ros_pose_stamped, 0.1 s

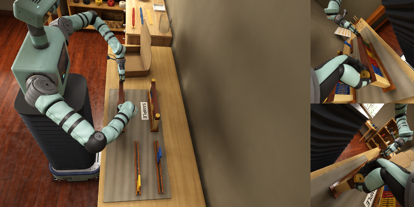R 364 -103 982, -1 -1 -100, -27 96 -1, 20, tips 11 23 104, 20 56 105, 5 55 105. L 362 206 981, 0 2 -100, -29 96 2, 19, tips 14 -25 104, 20 -56 105, 5 -56 105. Base. Camera 353 -841 2058, 17 60 -78, 99 -9 14
right_pose: {position: {x: 0.3640, y: -0.1032, z: 0.9823}, orientation: {x: 0.137, y: -0.991, z: 0.006, w: 0.005}}
right_gripper: {position: 0.0195}
right_thumb: {thumb_x: 0.0115, thumb_y: 0.0233, thumb_z: 0.1043}
right_index: {index_x: 0.0199, index_y: 0.0559, index_z: 0.1051}
right_middle: {middle_x: 0.0049, middle_y: 0.0548, middle_z: 0.1051}
left_pose: {position: {x: 0.3621, y: 0.2064, z: 0.9813}, orientation: {x: -0.145, y: 0.989, z: 0.009, w: 0.003}}
left_gripper: {position: 0.0188}
left_thumb: {thumb_x: 0.0139, thumb_y: -0.0245, thumb_z: 0.1043}
left_index: {index_x: 0.0199, index_y: -0.0557, index_z: 0.1054}
left_middle: {middle_x: 0.0046, middle_y: -0.0563, middle_z: 0.1051}
base: {forward: 0.0000, left: 0.0000, turn_left: 0.000}

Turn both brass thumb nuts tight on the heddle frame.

right_pose: {position: {x: 0.3636, y: -0.1029, z: 0.9816}, orientation: {x: -0.076, y: -0.997, z: 0.002, w: 0.002}}
right_gripper: {position: 0.0041}
right_thumb: {thumb_x: 0.0147, thumb_y: 0.0372, thumb_z: 0.1003}
right_index: {index_x: 0.0190, index_y: 0.0487, index_z: 0.1030}
right_middle: {middle_x: 0.0050, middle_y: 0.0492, middle_z: 0.1031}
left_pose: {position: {x: 0.3629, y: 0.2059, z: 0.9818}, orientation: {x: 0.075, y: 0.997, z: 0.002, w: 0.001}}
left_gripper: {position: 0.0036}
left_thumb: {thumb_x: 0.0133, thumb_y: -0.0379, thumb_z: 0.0998}
left_index: {index_x: 0.0185, index_y: -0.0477, index_z: 0.1031}
left_middle: {middle_x: 0.0051, middle_y: -0.0487, middle_z: 0.1025}
base: {forward: 0.0002, left: 0.0001, turn_left: 0.000}
